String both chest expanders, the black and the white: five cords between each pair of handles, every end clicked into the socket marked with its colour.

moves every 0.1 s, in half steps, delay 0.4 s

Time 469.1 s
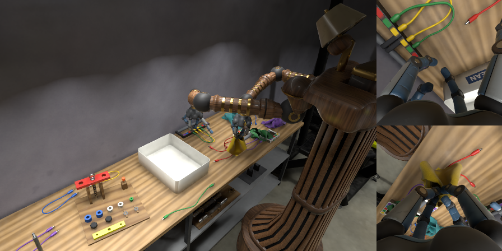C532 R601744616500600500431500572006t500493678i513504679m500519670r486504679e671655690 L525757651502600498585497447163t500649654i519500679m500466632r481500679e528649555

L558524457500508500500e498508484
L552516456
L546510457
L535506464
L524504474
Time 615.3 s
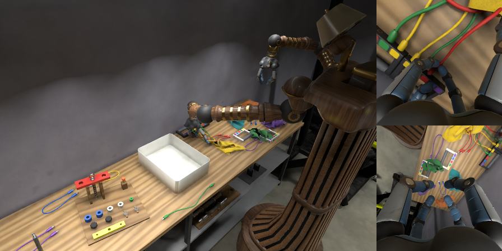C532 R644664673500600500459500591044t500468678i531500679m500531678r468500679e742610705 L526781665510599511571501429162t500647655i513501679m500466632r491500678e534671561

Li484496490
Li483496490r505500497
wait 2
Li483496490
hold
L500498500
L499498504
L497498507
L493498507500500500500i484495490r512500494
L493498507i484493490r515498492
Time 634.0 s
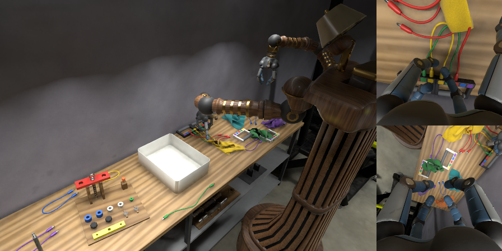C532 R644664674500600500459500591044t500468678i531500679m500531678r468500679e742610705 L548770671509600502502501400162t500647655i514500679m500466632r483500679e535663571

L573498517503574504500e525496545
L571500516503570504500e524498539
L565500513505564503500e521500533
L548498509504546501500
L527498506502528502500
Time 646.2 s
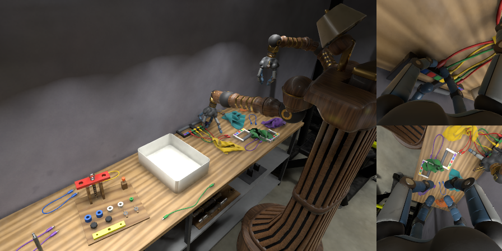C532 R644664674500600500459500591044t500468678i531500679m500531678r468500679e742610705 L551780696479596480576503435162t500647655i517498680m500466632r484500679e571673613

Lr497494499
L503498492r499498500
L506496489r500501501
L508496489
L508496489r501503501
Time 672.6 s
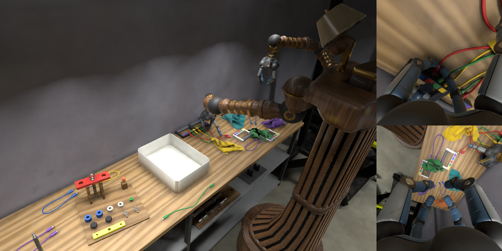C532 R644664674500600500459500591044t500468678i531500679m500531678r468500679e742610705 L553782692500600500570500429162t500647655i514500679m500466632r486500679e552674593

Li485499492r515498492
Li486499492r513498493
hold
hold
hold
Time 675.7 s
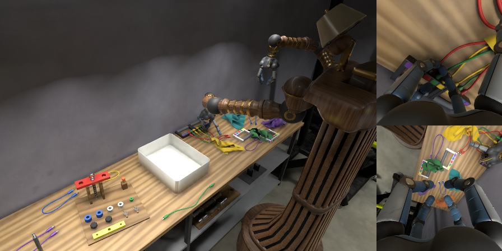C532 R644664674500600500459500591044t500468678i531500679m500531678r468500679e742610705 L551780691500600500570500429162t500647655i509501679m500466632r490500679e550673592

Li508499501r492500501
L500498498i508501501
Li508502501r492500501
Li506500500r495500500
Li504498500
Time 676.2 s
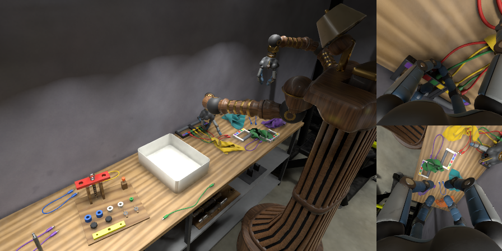C532 R644664674500600500459500591044t500468678i531500679m500531678r468500679e742610705 L551780690500600500570500429162t500647655i509501678m500466632r490500679e550673592

hold
Lr499500500
hold
hold
hold
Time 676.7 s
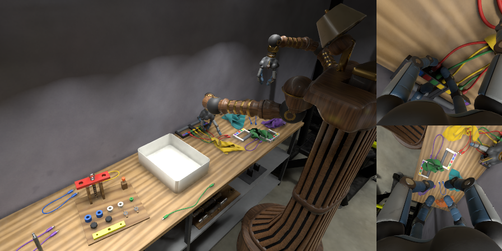C532 R644664674500600500459500591044t500468678i531500679m500531678r468500679e742610705 L551780691500600500570500429162t500647655i519501679m500466632r481500679e550673592

L505494495
L511488494
L513486494
L513488494
L510494497
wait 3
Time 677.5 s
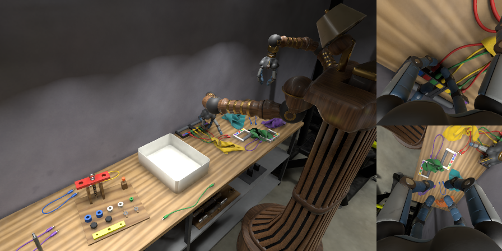C532 R644664674500600500459500591044t500468678i531500679m500531678r468500679e742610705 L553778690500600500570500429162t500647655i519500679m500466632r481500679e549673591

hold
hold
hold
Lr505500500
hold
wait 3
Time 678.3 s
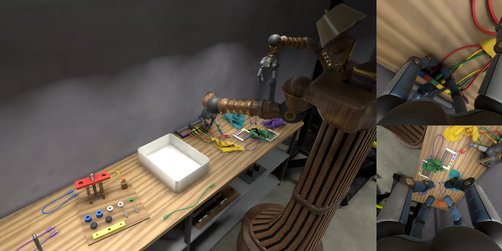C532 R644664674500600500459500591044t500468678i531500679m500531678r468500679e742610705 L554777690500600500570500429162t500647655i519500679m500466632r481500679e549672591

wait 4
L493504495500504500500
L489512494500508500500
L489516496502508500500
L494514499502502500500
L498508502500490500500e515506516
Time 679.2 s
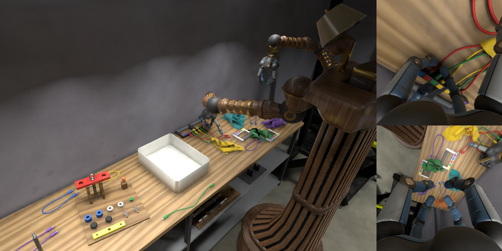C532 R644664674500600500459500591044t500468678i531500679m500531678r468500679e742610705 L554777690500600500570500429162t500647655i519500679m500466632r486500679e549672591

L503502508500482500500e515500520
L505500507500476502500
L503498508500474502500r499499500
L501496508500478500500r499499500
L499498506500484500500r499498500
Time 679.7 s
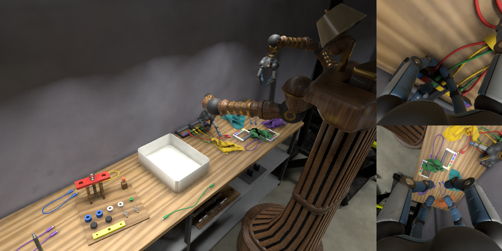C532 R644664673500600500459500591044t500468678i531500679m500531678r468500679e742610705 L552781690501600500569500428162t500647655i519500679m500466632r486500679e550674591

L497498507502490500500r499498499
L495498505502494500500r500499499
L496498501500498500500
Lr501501500
hold
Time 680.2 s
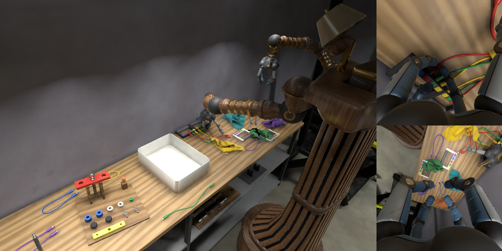C532 R644664674500600500459500591044t500468678i531500679m500531678r468500679e742610705 L552781692500600500583500444162t500647655i519500679m500466632r485500679e552675594

hold
hold
hold
hold
L502500498
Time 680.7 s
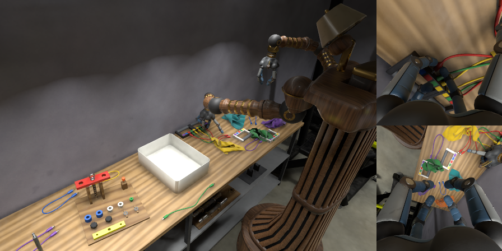C532 R644664674500600500459500591044t500468678i531500679m500531678r468500679e742610705 L551781693500600500584500446162t500647655i519500679m500466632r485499678e553675595

hold
L502500498r500500501
L500500498r500501501
Lr501501501
hold
Lr502501500
Lr502500499
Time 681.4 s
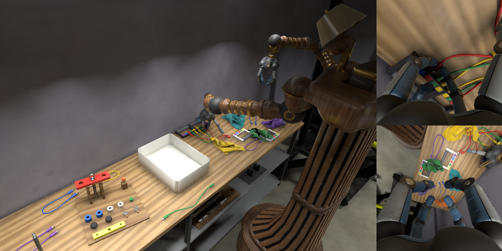C532 R644664674500600500459500591044t500468678i531500679m500531678r468500679e742610705 L551782693500600500584500446162t500647655i519500679m500466632r485500679e553675595

L502500498i496500500r501500499
Lr499499498
Li495500500r497499499
Li493500499r497498499
Li492499498
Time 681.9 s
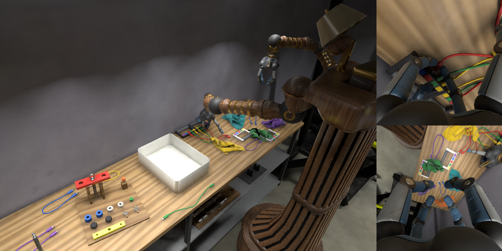C532 R644664674500600500459500591044t500468678i531500679m500531678r468500679e742610705 L551782693500600500584500446162t500647655i519500679m500466632r486501679e553675595

Li492499497r501499500
Li494499497r504501501
Li498500497r508502499
Li503500499r508502499
Li506500500r510503497
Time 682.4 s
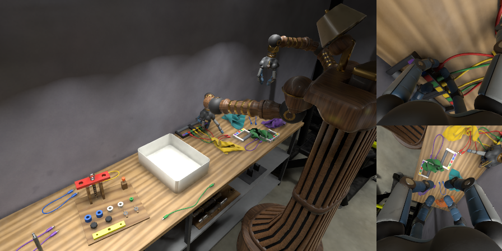C532 R644664674500600500459500591044t500468678i531500679m500531678r468500679e742610705 L551782694500600500584500446162t500647655i513500679m500466632r482499678e553675595

Lr510503496
Lr507502496
hold
hold
Li492500499r492496501
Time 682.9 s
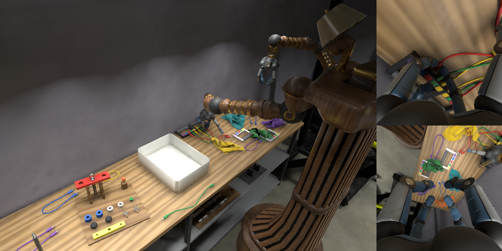C532 R644664673500600500459500591044t500468678i531500679m500531678r468500679e742610705 L551782693500600500584500446162t500647655i519500679m500466632r489502679e553675595

L500498498r492494501
L499496496r492492501
Li492501498r494494501
Lr498497501
Li496501498r501501501
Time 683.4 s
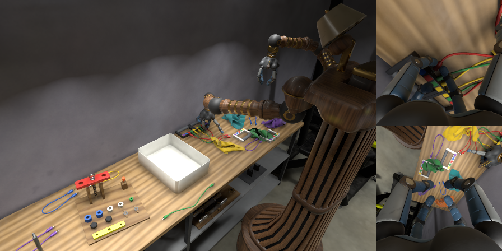C532 R644664674500600500459500591044t500468678i531500679m500531678r468500679e742610705 L551782694500600500584500446162t500647655i518500680m500466632r486501679e553675595

Li500501498r507504499
Li507500501r508507499
Li508499501r508508499
Li508497501r509507497
Li505496500r508503496
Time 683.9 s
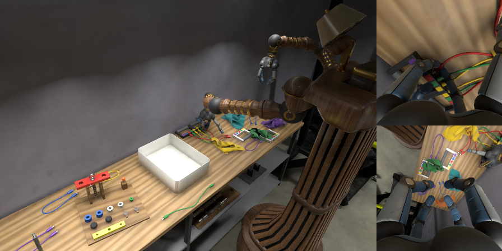C532 R644664674500600500459500591044t500468678i531500679m500531678r468500679e742610705 L551781693500600500584500446162t500647655i511501679m500466632r481497680e553675595

Li499497499r503497497
Li493499499r495491500
Li492502499r492487501
Li492504499r492487501
L500498498i492506499r491491501
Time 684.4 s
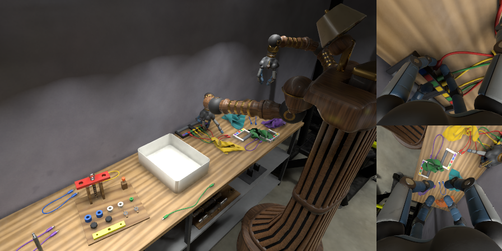C532 R644664674500600500459500591044t500468678i531500679m500531678r468500679e742610705 L551781693500600500584500446162t500647655i521498680m500466632r491506678e553675594

Li492507498r494498502
Lr496505504
L497498496496502503500i498501498r505512501
L497496494495506505500i506495501r508513499
L499496494493510505500i508489501r509513498
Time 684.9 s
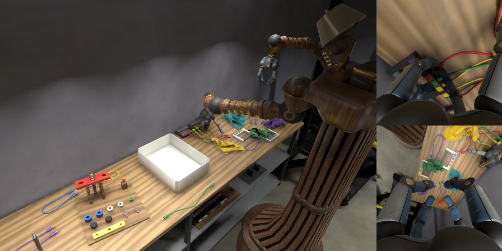C532 R644664674500600500459500591044t500468678i531500679m500531678r468500679e742610705 L551781693500600500584500446162t500647655i513502679m500466632r482493678e553675594

L499496494491512507500i508487501r511507496
L499496494489512510500i507488500r509499496
L499496494489512510500i504495500r503491497
L499496496489514508500i499503500r496491500
L497498494491512507500i495508500r493494502
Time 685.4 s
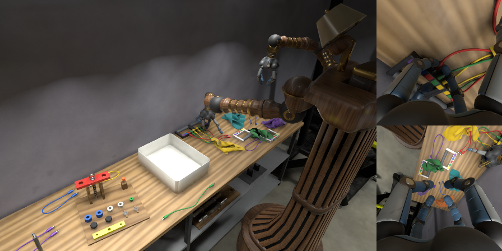C532 R644664674500600500459500591044t500468678i531500679m500531678r468500679e742610705 L550781693497600495581500441162t500647655i516498679m500466632r487508680e554674597

L499498494491510507500i495508500r494498503
L499496494493510507500i496505499
Lr497500501
Lr496500502
Lr494499502
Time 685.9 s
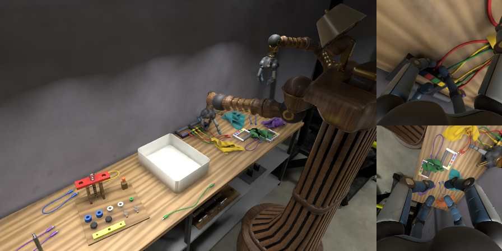C532 R644664674500600500459500591044t500468678i531500679m500531678r468500679e742610705 L549781691488598487573500432162t500647655i518496680m500466632r488500678e559673602

Lr493499503
Lr492499503
hold
Lr495498502
Lr497498502
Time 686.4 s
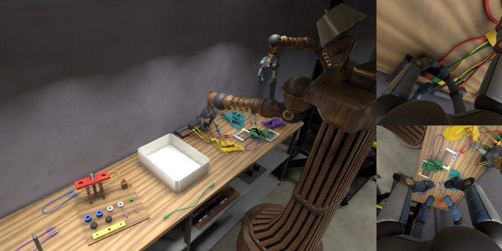C532 R644664674500600500459500591044t500468678i531500679m500531678r468500679e742610705 L549780691485598485571500429162t500647655i515499679m500466632r486500679e561672604

Lr500497501
Lr502497500
Lr504497499
L502492498r504498498e507494509
L506482497502500498500r504501498
L511480494509500491500r500502500
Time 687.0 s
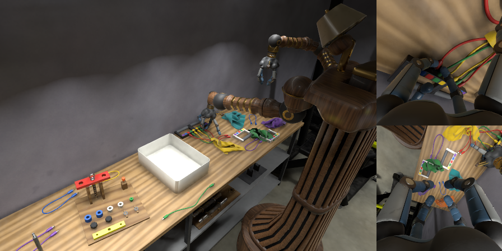C532 R644664674500600500459500591044t500468678i531500679m500531678r468500679e742610705 L549780691485598485571500429162t500647655i515499679m500466632r484500680e561672604

L515484490518500483500r498502501
L510488488519500481500
L509492491516500484500
L505496493508500489500
hold
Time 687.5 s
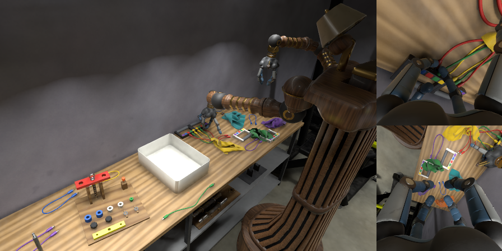C532 R644664674500600500459500591044t500468678i531500679m500531678r468500679e742610705 L551777691489599489571500430162t500647655i515500679m500466632r488499678e557670602

hold
hold
hold
hold
hold
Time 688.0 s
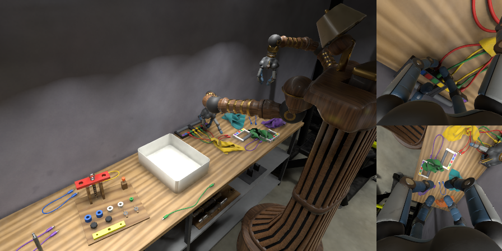C532 R644664673500600500459500591044t500468678i531500679m500531678r468500679e742610705 L552776690499600498571499429162t500647655i515500679m500466632r486500679e550671592

Li507500500r497500500
hold
hold
L502498498
hold
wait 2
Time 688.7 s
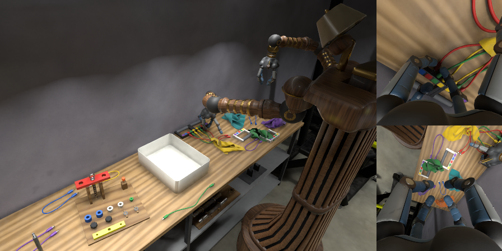C532 R644664674500600500459500591044t500468678i531500679m500531678r468500679e742610705 L552776690500600498571499429162t500647655i520499678m500466632r484500679e550672592

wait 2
L499502494500492500500t500502498
L499508492502484500500
L499512490502480500500e502508498
L498514488502478500500e502508498
L497514494502486500500
L498514498502494500500
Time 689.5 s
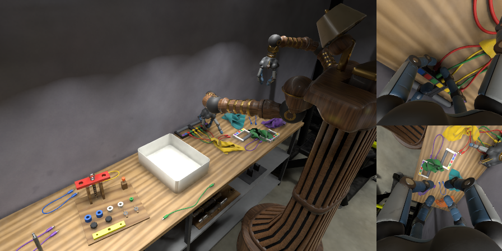C532 R644664674500600500459500591044t500468678i531500679m500531678r468500679e742610705 L552777689500600498574499433162t500647655i522499679m500466632r483500679e550672591

L499508504502490500500
L501500506500482500500
L503498508500480500500
L503498508500478502500
L501498508500478502500
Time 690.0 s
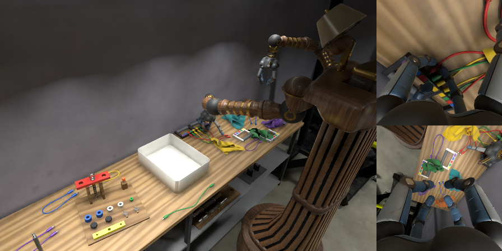C532 R644664673500600500459500591044t500468678i531500679m500531678r468500679e742610705 L552781688500600500583500444162t500647655i522499679m500466632r483500679e549674590

L499498508500480500500
L497498507500486500500
L495498505502492500500
L494496501502494500500
L495494495e503494508
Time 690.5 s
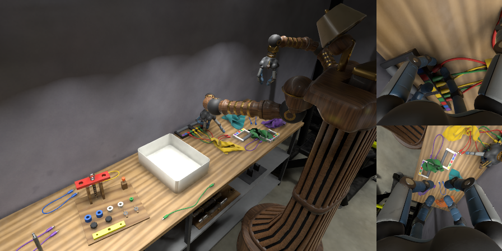C532 R644664674500600500459500591044t500468678i531500679m500531678r468500679e742610705 L552781691500600500592500462162t500647655i522499679m500466632r483500679e551675592

Li500501500e503494508
hold
L502498498i500501500
Li500499500
Li500499500
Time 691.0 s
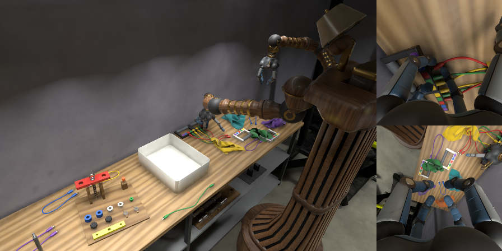C532 R644664674500600500459500591044t500468678i531500679m500531678r468500679e742610705 L550781692500600500595500468162t500647655i522500679m500466632r483500679e552674593

hold
hold
Li498500500r497500500
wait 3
Li499500500
hold
hold
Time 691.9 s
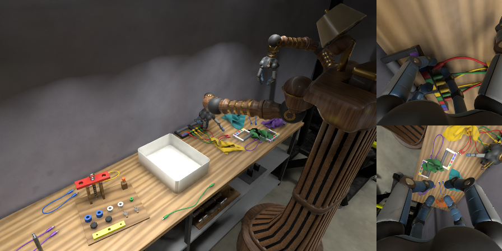C532 R644664674500600500459500591044t500468678i531500679m500531678r468500679e742610705 L550781692500600500595500468162t500647655i521500679m500466632r480500679e552674593

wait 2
L501498496500506500500
L499498496500512500500
L499500496500516500500
L500502498500518500500
L502506498
L502508498500504500500
hold
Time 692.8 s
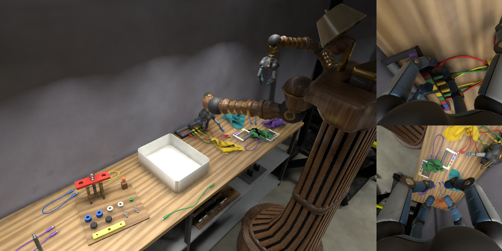C532 R644664674500600500459500591044t500468678i531500679m500531678r468500679e742610705 L550781692500600500593500462162t500647655i520500679m500466632r480500679e552674593

L501504496
hold
Li501501501
Li494501500r506500500
Li491501497r509500497
Li493501497r508500497
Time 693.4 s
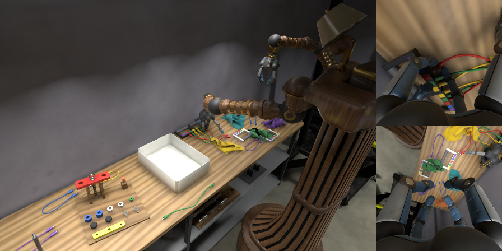C532 R644664673500600500459500591044t500468678i531500679m500531678r468500679e742610705 L550782692500600500590500456162t500647655i519500679m500466632r481500679e552675593

Li498500499r502500499
Li500499500r500501500
Li501500501r499500501
Lr498500501
Li502500501r497500501
Li503500502r496501502
Li504499502
Li505499502r495501502
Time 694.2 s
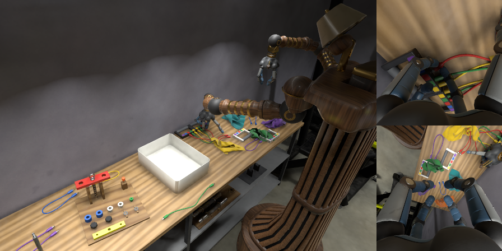C532 R644664673500600500459500591044t500468678i531500679m500531678r468500679e742610705 L550782692500600500590500456162t500647655i515500678m500466632r485500678e552675593

Li506499503
Li507499503r494500503
Lr494500503
L502500498i508500503r493500503
hold
L499500496
hold
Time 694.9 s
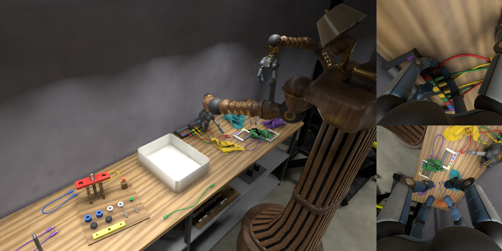C532 R644664673500600500459500591044t500468678i531500679m500531678r468500679e742610705 L550782692500600500590500455162t500647655i517500679m500466632r483500679e552675593

hold
L502502498
hold
L501500496
L501500496
Li502500501r498500501
Li499500500r501500500
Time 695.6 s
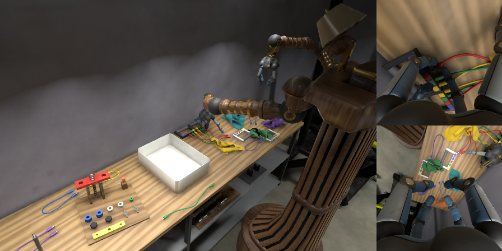C532 R644664673500600500459500591044t500468678i531500679m500531678r468500679e742610705 L550782692500600500590500456162t500647655i521500680m500466632r480500680e552675593

Li497500499r503500499
Li495501499r505500499
Li497500499r506500499
Li488500494r512500493
Li488500493r512499493
Li488500493
Li488500493
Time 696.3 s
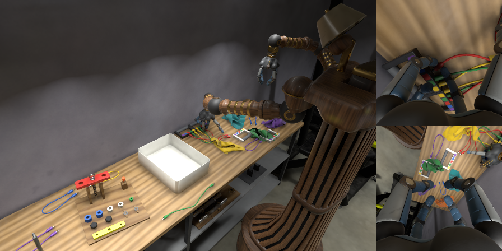C532 R644664674500600500459500591044t500468678i531500679m500531678r468500679e742610705 L550782692500600500590500456162t500647655i518500679m500466632r483500679e552675593

hold
hold
hold
hold
hold
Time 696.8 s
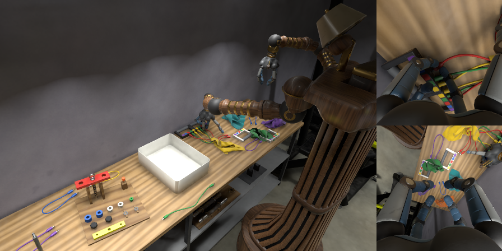C532 R644664674500600500459500591044t500468678i531500679m500531678r468500679e742610705 L550782692500600500590500456162t500647655i515500677m500466632r487500677e552675593

L504492497
L505486495
L507482493498502502500
L507482493495506505500
L507486493491514507500
L507490493485522510500
L507492493483524511500e530484542
L507492491484522513500
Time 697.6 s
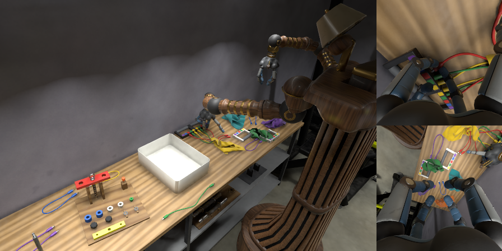C532 R644664674500600500459500591044t500468678i531500679m500531678r468500679e742610705 L551780691499600499589500455162t500647655i515500677m500466632r487500677e551674592

L505490491484522513500
L505490491484522513500
L505492491487520510500
L505494493491514507500
L501496496495506505500
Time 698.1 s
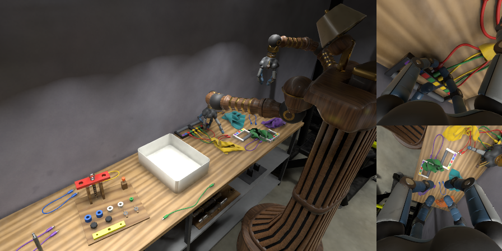C532 R644664674500600500459500591044t500468678i531500679m500531678r468500679e742610705 L552777689489599488579502439162t500647655i515500677m500466632r487500677e555670600

hold
L499498496498500500500
hold
hold
hold
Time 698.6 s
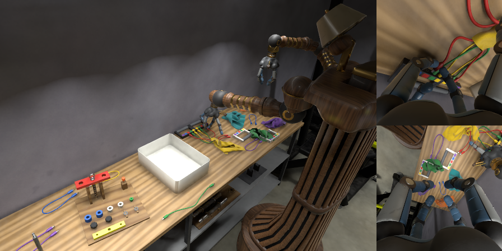C532 R644664674500600500459500591044t500468678i531500679m500531678r468500679e742610705 L553776688479596480569500427162t500647655i515500677m500466632r487500677e560668605

hold
L496506501504498499500
L493516505506496497500
L489520506506496497500
L489520508506496497500
L489514508
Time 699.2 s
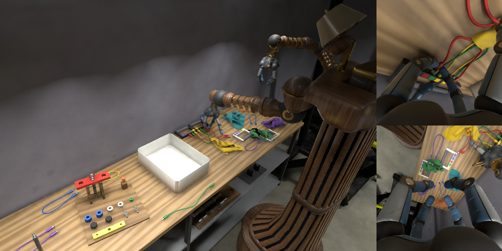C532 R644664674500600500459500591044t500468678i531500679m500531678r468500679e742610705 L553776688479596480569500427162t500647655i515500677m500466632r487500677e560668605

L489504508
L493498507502500500500
L495498505
L496500503
hold
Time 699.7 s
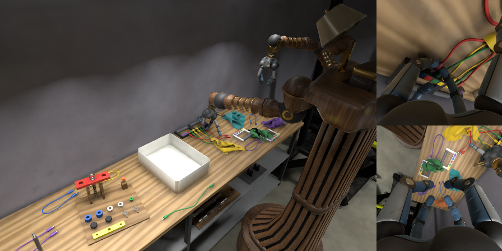C532 R644664674500600500459500591044t500468678i531500679m500531678r468500679e742610705 L549781690481597482571501430162t500647655i515500677m500466632r487500677e562672606

L498500500i494498496
hold
Lr506497497
Li494498497
hold
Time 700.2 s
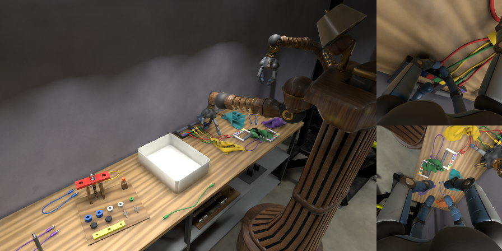C532 R644664674500600500459500591044t500468678i531500679m500531678r468500679e742610705 L548781692482597483571501430162t500647655i510502675m500466632r489501676e563672607

hold
Li506500500r494500500
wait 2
Li506500500r494500500
Li507499502r496499502
L499498496r495499503
Li503499502r497498503
